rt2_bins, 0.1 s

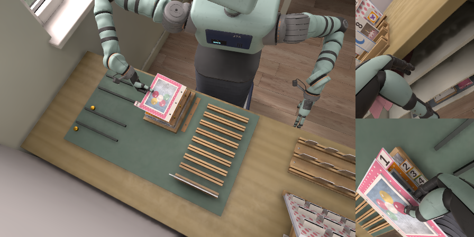R 390 -285 884, 16 97 -17, 2 -17 -99, 0, tips 13 32 104, 18 45 105, 3 44 105. L 287 383 720, -1 0 -100, -100 0 1, 81, tips 13 10 103, 18 -89 104, 3 -90 105. Base. Camera 833 64 1832, -33 -19 -92, -27 96 -10

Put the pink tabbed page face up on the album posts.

0 128 131 126 128 128 128 255 128 128 128 128 128 128 128 128 128 128 128 128 128 128 128 0 128 128 128 128 128 128 128 128 128 128 128 128
